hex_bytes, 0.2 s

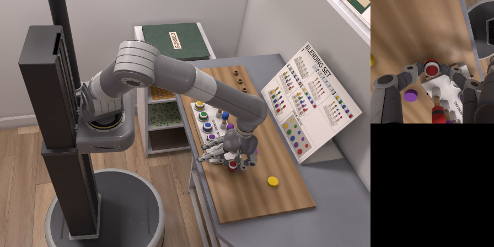R 245 1045 788, -4 100 1, -95 -4 30, 32, tips 0 -29 175, 30 117 164, 0 26 177, -30 117 163. Base. Camera 1098, 5 73 68, 100 -7 0

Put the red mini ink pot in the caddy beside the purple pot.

7C58666E08017FA88FE3D8008008008007CA8308008008008007D4824800800800
